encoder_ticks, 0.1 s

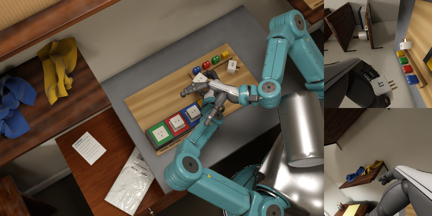R joints 137 13 -74 114 -123 79 -19, 422 126 1325, 35 89 -30, 93 -36 1, 96, tips 15 -12 123, 21 106 124, 4 106 125. L joints 128 16 -123 117 -3 -34 68, 516 -92 1031, 79 -27 -56, 14 96 -26, 38, tips 15 -20 124, 21 -73 125, 5 -73 125. Torso joints 243. Base. Camera 214 528 2421, 25 -29 -92, -83 -56 -4
3603,2197,1210,3346,652,2952,1830,96,15,-12,123,21,106,124,4,106,125,3508,2230,653,3384,2012,1659,2819,38,15,-20,124,21,-73,125,5,-73,125,243,0,0,2048

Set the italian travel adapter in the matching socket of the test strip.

3605,2197,1211,3344,654,2953,1829,96,15,-12,123,21,106,124,4,106,125,3521,2243,618,3443,1953,1673,2777,24,17,-45,117,20,-55,120,4,-64,122,243,0,0,2048
